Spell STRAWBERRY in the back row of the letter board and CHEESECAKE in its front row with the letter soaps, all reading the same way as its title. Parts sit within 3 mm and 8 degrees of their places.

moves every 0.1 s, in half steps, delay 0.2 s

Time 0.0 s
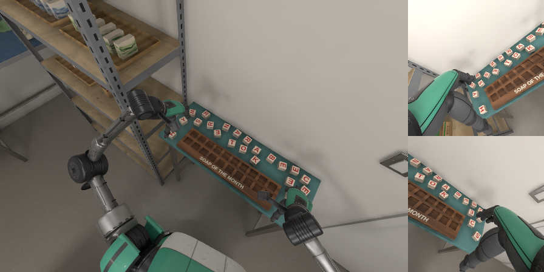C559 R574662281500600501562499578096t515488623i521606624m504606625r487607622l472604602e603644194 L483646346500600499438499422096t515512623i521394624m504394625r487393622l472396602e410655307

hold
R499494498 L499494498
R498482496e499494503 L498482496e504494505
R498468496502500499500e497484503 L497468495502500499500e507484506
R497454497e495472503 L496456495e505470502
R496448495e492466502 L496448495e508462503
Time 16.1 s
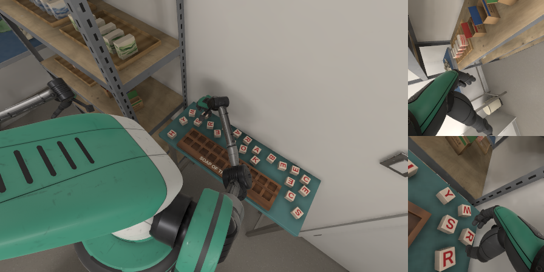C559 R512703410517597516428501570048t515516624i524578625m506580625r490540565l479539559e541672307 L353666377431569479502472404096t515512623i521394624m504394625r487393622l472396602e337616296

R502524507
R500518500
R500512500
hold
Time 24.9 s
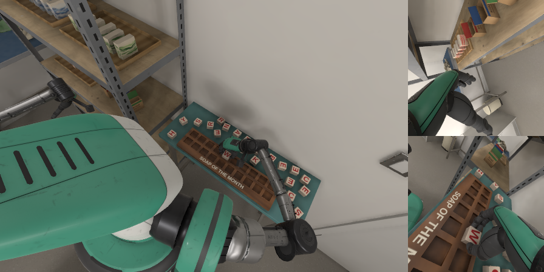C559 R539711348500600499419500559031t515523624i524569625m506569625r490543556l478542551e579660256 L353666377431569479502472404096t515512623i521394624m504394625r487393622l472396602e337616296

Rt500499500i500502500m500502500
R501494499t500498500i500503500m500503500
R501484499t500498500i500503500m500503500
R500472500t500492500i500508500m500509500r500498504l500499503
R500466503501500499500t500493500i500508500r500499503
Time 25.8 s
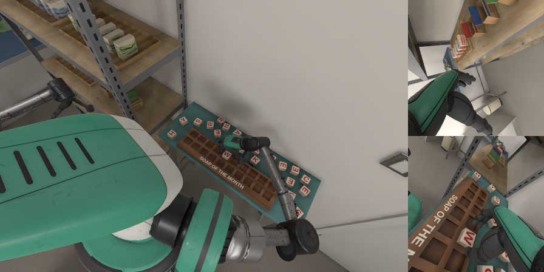C559 R539706349500600500419500559050t515514625i524579625m506579626r490542559l478541554e580659256 L353666377431569479502472404096t515512623i521394624m504394625r487393622l472396602e337616296

R542500592519512485500r500500502
R545500595521512484500e486512553
R542500589519512482500r500500502l501500501
R538502579518510484500r500499501
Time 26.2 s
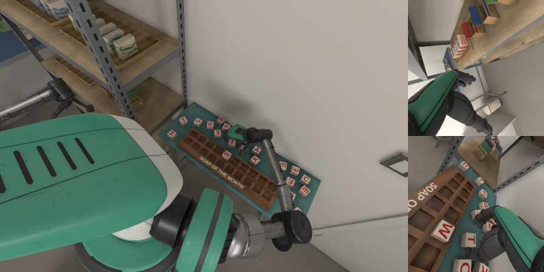C559 R547703364508599510423500564052t515513625i524580625m506580626r490541564l478540558e577662264 L353666377431569479502472404096t515512623i521394624m504394625r487393622l472396602e337616296

R529512560514508488500
R521524539508506491500l500499501
R510530518
R503528506
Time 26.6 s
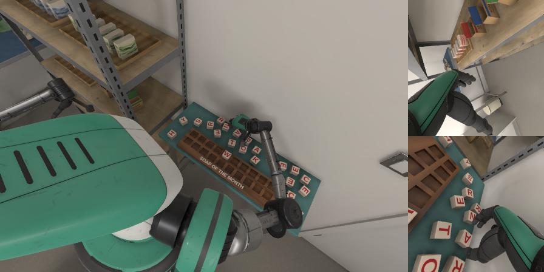C559 R555704381519596520427500569052t515513625i524580625m506580626r490540566l479540559e574664274 L353666377431569479502472404096t515512623i521394624m504394625r487393622l472396602e337616296

R500520500
R500510500
hold
hold
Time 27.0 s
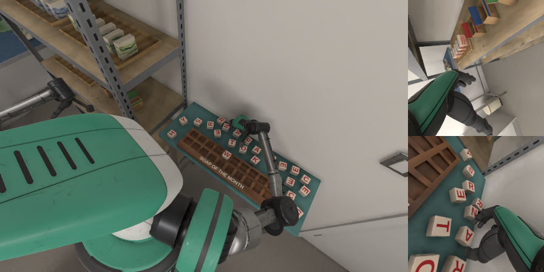C559 R556709383521595521428501570052t515513625i524580625m506580626r490540566l478539560e573665275 L353666377431569479502472404096t515512623i521394624m504394625r487393622l472396602e337616296

hold
R499516499t500505500i500495500m500494500
R499530499
R499528499500498500500t500505500i500495500m500494500
R501514499t500505500i500495500m500494500
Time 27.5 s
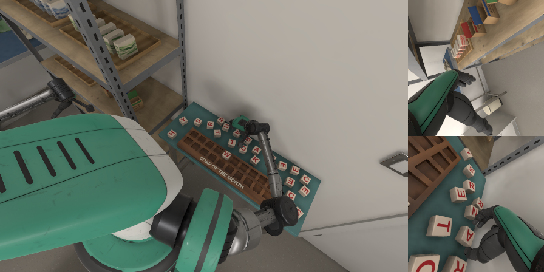C559 R556711383521595522428500570051t515514625i524579625m506579626r490540566l478539560e573666275 L353666377431569478502472404096t515512623i521394624m504394625r487393622l472396602e337616296

Rt500504500i500495500m500494500
Rt500504500i500495500m500494500
Rt500505500i500495500m500494500
R500496500t500500499i500495500m500499500
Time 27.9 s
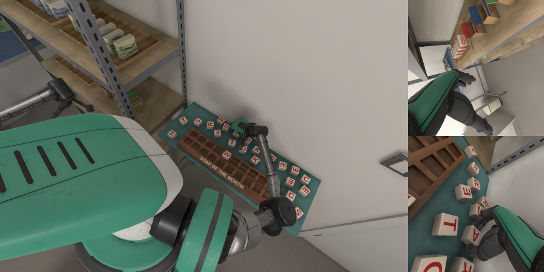C559 R556715383521595522428500569037t515520625i524572625m506571626r490540566l478539560e572667275 L353666377431569479502472404096t515512623i521394624m504394625r487393622l472396602e337616296

R500488500t500502500i500499500m500498499
R500474500t500508498i499498499m500496498l501500499
R500458500t501514498i499496499m500494498r500500497l501500498
R499448499t501517496i499493498m500492497l501500497
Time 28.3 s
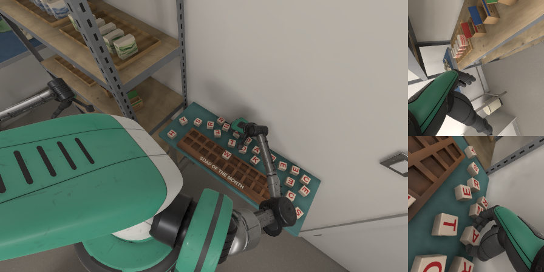C559 R556714383521595522428500569034t515519624i524568626m506568626r490540566l478539560e572667275 L353666377431569479502472404096t515512623i521394624m504394625r487393622l472396602e337616296

R493450493500490500500r500500497
R488458486500478500500r500500497l501500497
R482472478500462500500t501515497r500500497
R475486471500450500500r500500497l501501498
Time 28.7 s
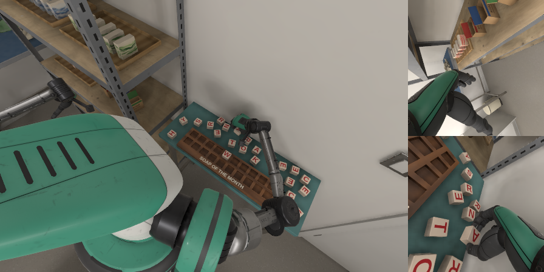C559 R555705383521595522426500568031t515522624i524568625m507568625r490540563l479539557e574664275 L353666377431569478502472404096t515512623i521394624m504394625r487393622l472396602e337616296

R469496466500440500500r500500497l500500498
R468498464500436500500
R466500463500436500500r500501498l500500498
R466500463500436500500
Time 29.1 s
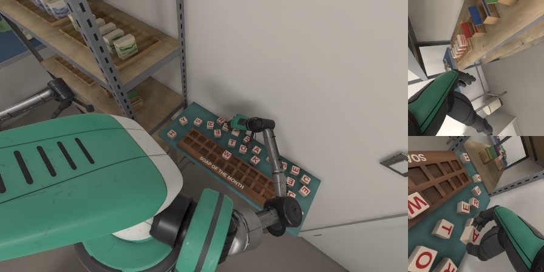C559 R550701377513595528408500540031t515522624i524568625m507568625r490540560l479539554e575663274 L353666377431569478502472404096t515512623i521394624m504394625r487393622l472396602e337616296

R466502463500434500500
R466500466500434500500r499501499l500501499
R466502466499434499500
R465500464499434499500e492492531
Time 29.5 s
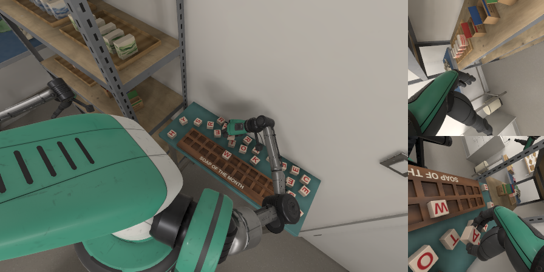C559 R543701370499595531400500496031t515522624i524568625m507568625r491540558l479539552e573663277 L353666377431569479502472404096t515512623i521394624m504394625r487393622l472396602e337616296

R466502463499436499500r500501499l500501499
R466500466500436500500
R468500467500440500500
R472502471499446499500r500501499l500501500
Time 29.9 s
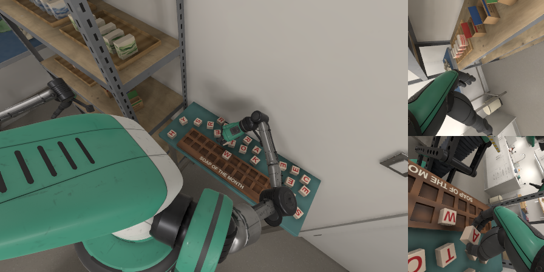C559 R536701362485595527412500452031t515522624i524568625m507568625r490541557l479540552e572662283 L353666377431569478502472404096t515512623i521394624m504394625r487393622l472396602e337616296

R478512479499460499500
R485524486499474499500e495496511
R493528493e502492504
R500524497e504492501
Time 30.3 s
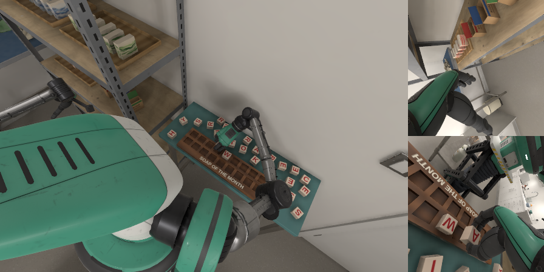C559 R530702356476595520436500423031t515522624i524568625m507568625r490542556l478542551e569663288 L353666377431569479502472404096t515512623i521394624m504394625r487393622l472396602e337616296

R500516500
R500510500
hold
hold
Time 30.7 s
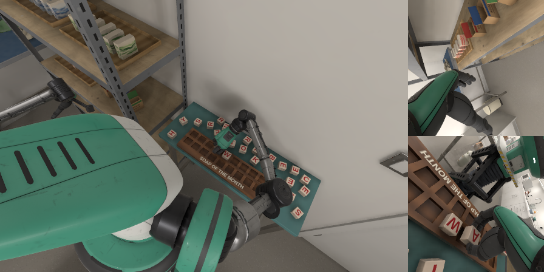C559 R529707355476595518440500420031t515522624i524568625m507568625r490542556l478542551e569662288 L353666377431569478502472404096t515512623i521394624m504394625r487393622l472396602e337616296

hold
R501502499500494500500
R501508499500490500500
R500512500
